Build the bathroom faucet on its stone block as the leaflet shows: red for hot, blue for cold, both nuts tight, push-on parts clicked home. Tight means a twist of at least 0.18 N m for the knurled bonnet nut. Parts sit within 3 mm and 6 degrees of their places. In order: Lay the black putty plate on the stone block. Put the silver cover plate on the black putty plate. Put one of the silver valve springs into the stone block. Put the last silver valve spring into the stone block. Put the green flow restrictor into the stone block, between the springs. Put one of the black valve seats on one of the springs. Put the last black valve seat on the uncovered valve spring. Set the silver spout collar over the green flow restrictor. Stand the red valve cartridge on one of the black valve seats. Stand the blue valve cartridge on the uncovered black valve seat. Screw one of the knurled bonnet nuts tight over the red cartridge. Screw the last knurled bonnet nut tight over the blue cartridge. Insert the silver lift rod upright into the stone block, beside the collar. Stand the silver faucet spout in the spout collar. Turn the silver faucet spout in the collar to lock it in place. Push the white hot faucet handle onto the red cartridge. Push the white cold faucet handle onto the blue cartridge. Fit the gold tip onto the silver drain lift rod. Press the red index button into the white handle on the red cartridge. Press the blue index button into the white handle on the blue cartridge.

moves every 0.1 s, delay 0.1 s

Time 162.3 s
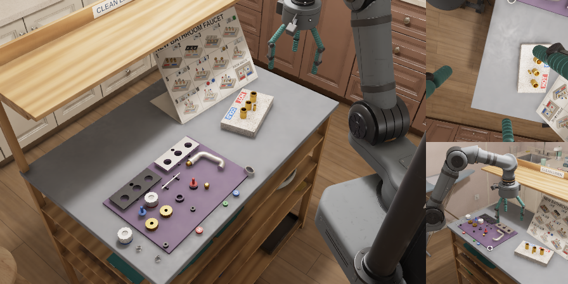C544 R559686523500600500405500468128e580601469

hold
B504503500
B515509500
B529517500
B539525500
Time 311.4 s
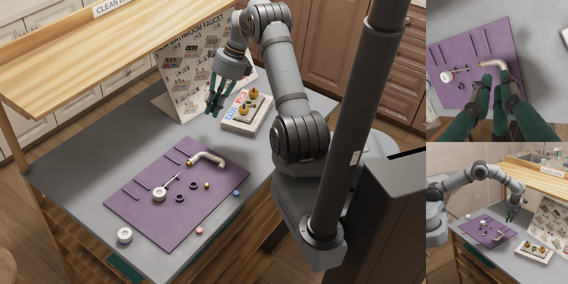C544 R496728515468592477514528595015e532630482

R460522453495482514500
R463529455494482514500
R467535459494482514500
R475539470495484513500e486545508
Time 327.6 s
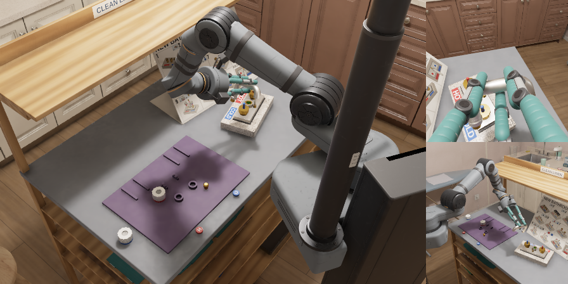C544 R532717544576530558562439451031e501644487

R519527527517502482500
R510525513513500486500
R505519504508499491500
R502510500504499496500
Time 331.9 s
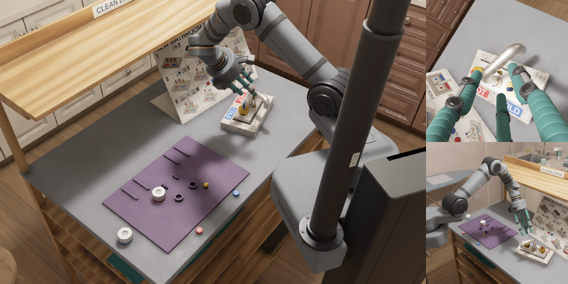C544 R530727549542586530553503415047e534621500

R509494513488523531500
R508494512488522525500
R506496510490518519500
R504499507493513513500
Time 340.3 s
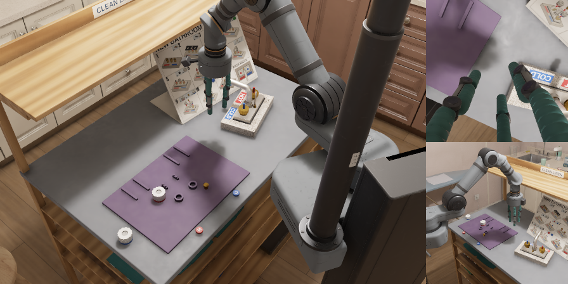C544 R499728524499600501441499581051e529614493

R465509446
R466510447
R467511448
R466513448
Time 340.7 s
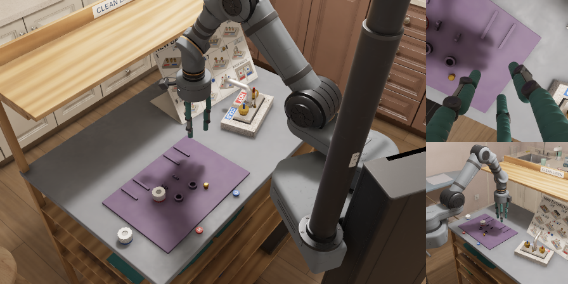C544 R484732501500600501441499581051e516613480

R466514448
R467516448499500499500
R467518449
R470521454
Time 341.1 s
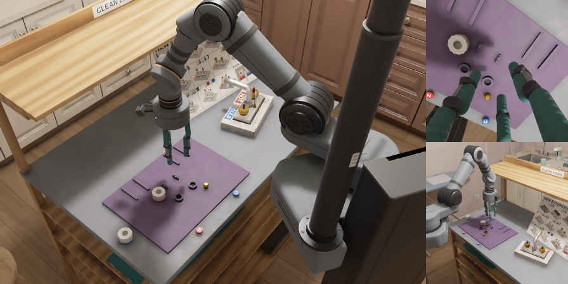C544 R469739478501600500441500581051e502617467

R474523461
R481522472
R489519484
R496513494
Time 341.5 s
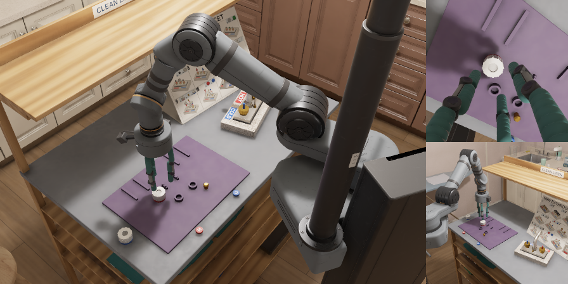C544 R459749463501600500441500581051e491625456

R499505499
hold
hold
hold
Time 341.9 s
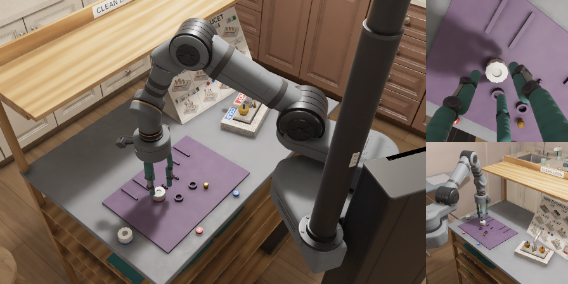C544 R458751462500600500441500581051e489627455

R500507500
R500514500
R499520500
R499522500
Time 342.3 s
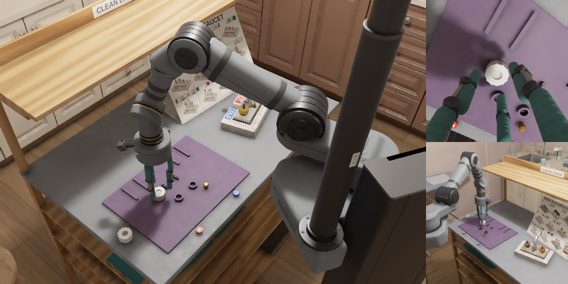C544 R458755462500600500441500581051e488629455

R500518500
R500512500500500501474
R500506500
R500503500
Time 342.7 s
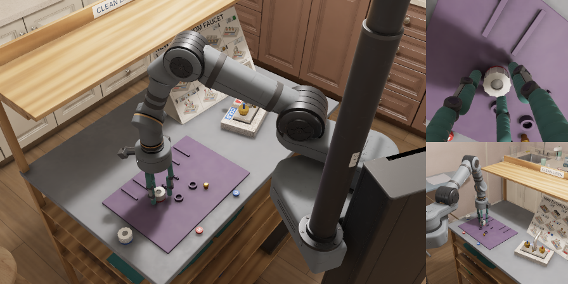C544 R458762462500600500441500581047e485635456

R500501500
hold
hold
R500492500
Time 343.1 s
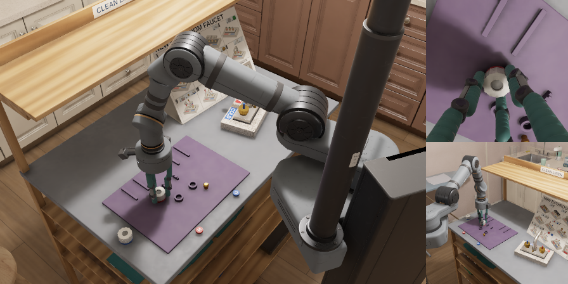C544 R458762462500600500441500581037e485636456

R501481501500499500500
R505467507500497500500
R511458515500495499500
R520456528500494499500
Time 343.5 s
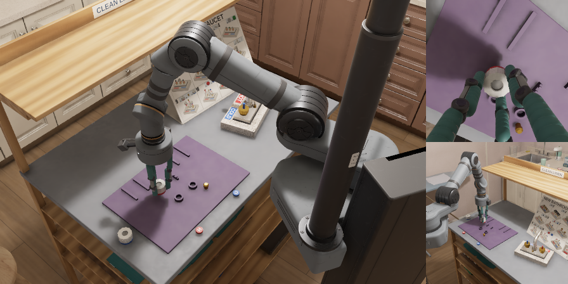C544 R460749465499600500438499578037e491625457

R528460539500494499500
R533467547499494500500
R536473550499494499500
R537477552500494499500
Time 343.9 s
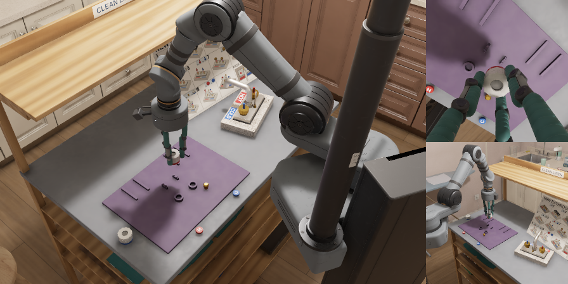C544 R472736481499600500432499573037e503616465

R537481552500493499500
R537485553500493500500
R537487554500494500500
R538489554501494500500
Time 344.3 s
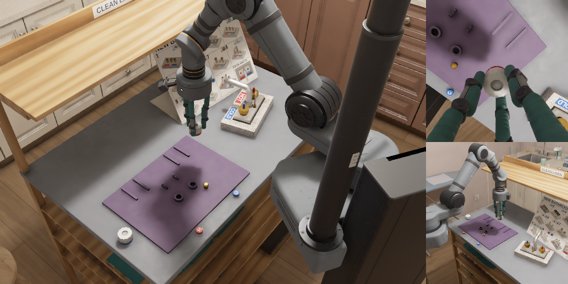C544 R490727507500600499424500565037e521610482

R538490554501493500500
R538492554501493500500
R538494554500493500500
R538496554500494500500
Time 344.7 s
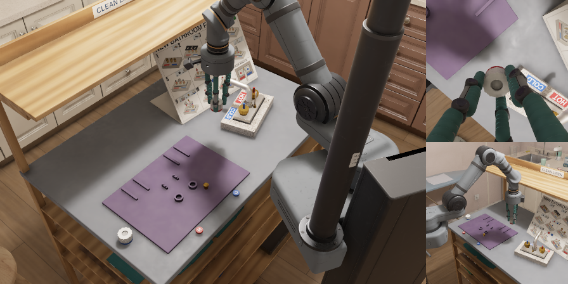C544 R504724527500600500419500558037e531611491

R538497554501494500500
R538499554501493500500
R538501554501493500500
R537504555501493500500
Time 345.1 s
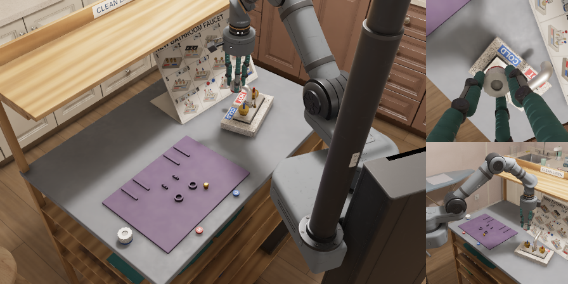C544 R523723554500600499413500549037e546619508

R536507553501494500500
R530515544501495500500
R522522533501495500500
R511523519502497500500
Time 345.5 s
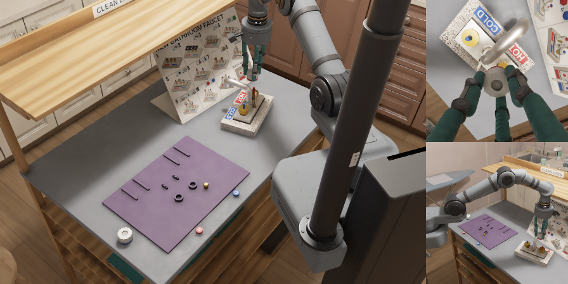C544 R536728571500600499409501542037e553631518

R502519507
R498511500
hold
hold
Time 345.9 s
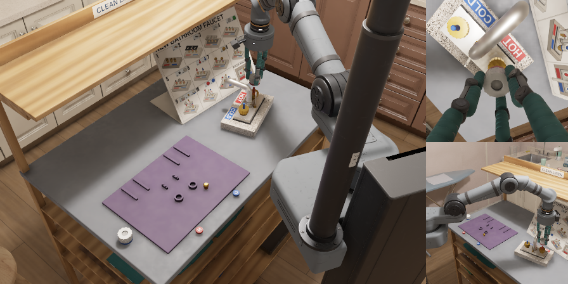C544 R537735574500600500409500541037e554638522

R500499501
hold
R500500500
R500501500
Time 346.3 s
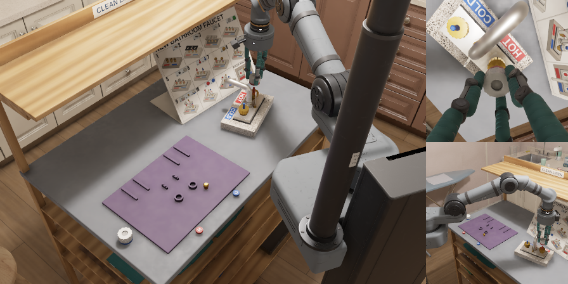C544 R537734574500600500409500541037e554638522

R500506500
R500511500
R500512500
R500510501
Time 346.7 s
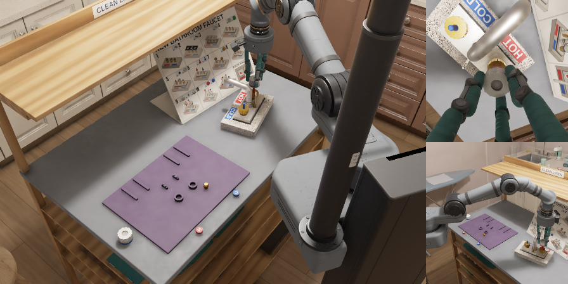C544 R537738574500600500409500541037e554639522

R500508501
R500508500
R500507500
R500508501
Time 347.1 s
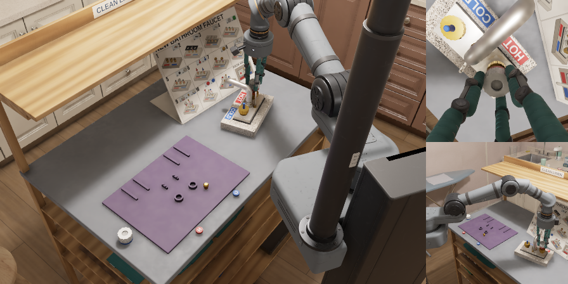C544 R537742574500600500409500541037e554642523

R500507501
R501506501
R501504501
hold
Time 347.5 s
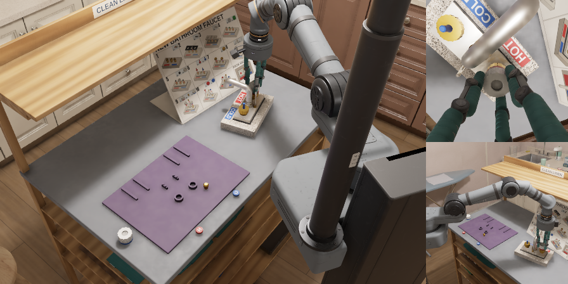C544 R537744574500600500409500541037e554644524

hold
R500503501
R500505501
R500507501
R500509501
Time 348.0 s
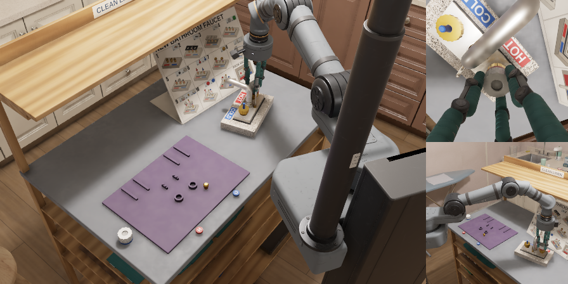C544 R537744574500600501409500541037e553644524

R501511501
R501513501
R501514501
R500515501
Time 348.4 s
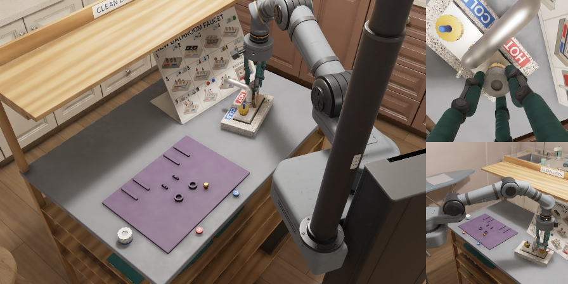C544 R537744574500600501409499541037e553644524

hold
hold
R500510501
R500507500
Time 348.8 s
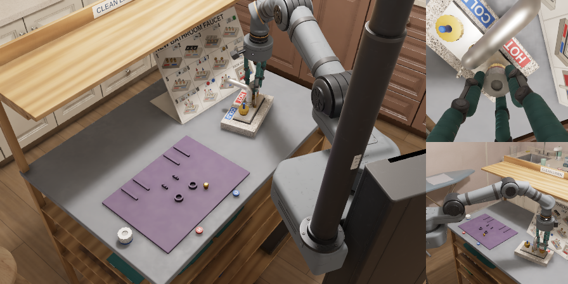C544 R537744574500600501409500541037e553645524

R500504500
R500501500
R500499500
R500498500
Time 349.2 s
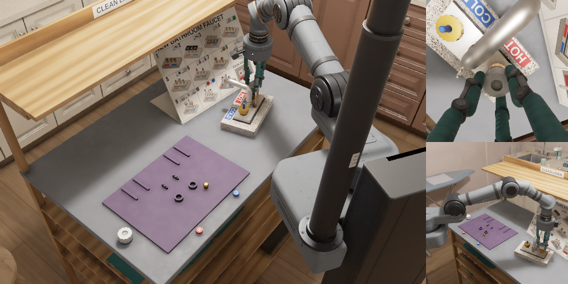C544 R537744574500600500409500541037e553644524

hold
hold
R500498500500500501510
R500498500500500501509
hold
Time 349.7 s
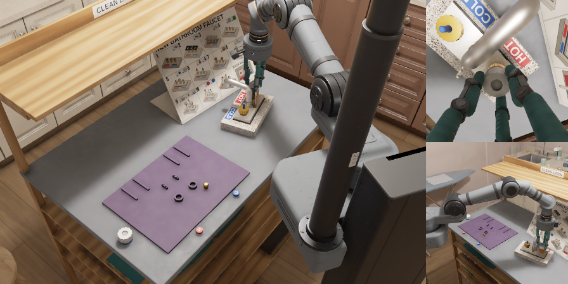C544 R537744574500600500409500541040e553643524

hold
R500497500
R500488500
R499476497
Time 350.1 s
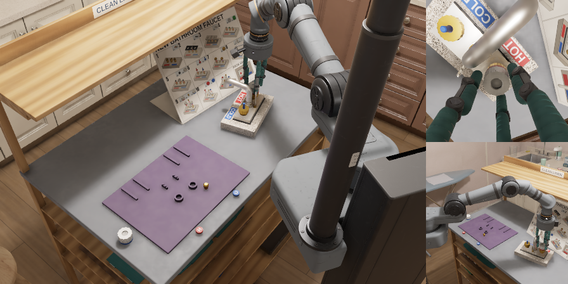C544 R537743574500600500409499541046e554642524

R495463492
R488457482
R478458469
R471464458499500499505
